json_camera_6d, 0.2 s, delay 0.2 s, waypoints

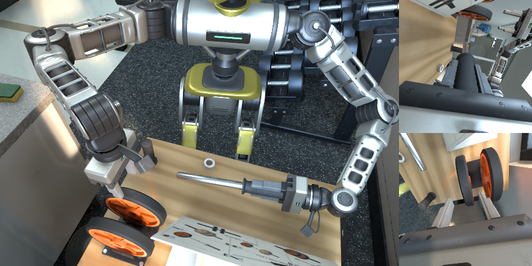R -165 106 594, 1 63 77, -29 74 -60, 52. L 149 147 716, -96 -12 24, -10 -67 -74, 32. Base. Camera 763, 1 -63 -78
{"right": {"position": [-0.165, 0.106, 0.594], "rotation": [0.956, 0.221, -0.195, -0.294, 0.742, -0.603], "gripper": 0.052}, "left": {"position": [0.149, 0.147, 0.716], "rotation": [-0.249, 0.733, -0.633, -0.097, -0.669, -0.737], "gripper": 0.032}, "base": [0.000, 0.000, 0.000]}

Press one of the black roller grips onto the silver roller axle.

{"right": {"position": [-0.166, 0.105, 0.594], "rotation": [0.955, 0.237, -0.177, -0.295, 0.740, -0.605], "gripper": 0.052}, "left": {"position": [0.158, 0.157, 0.726], "rotation": [-0.242, 0.737, -0.632, 0.003, -0.650, -0.760], "gripper": 0.022}, "base": [0.000, 0.000, 0.000]}
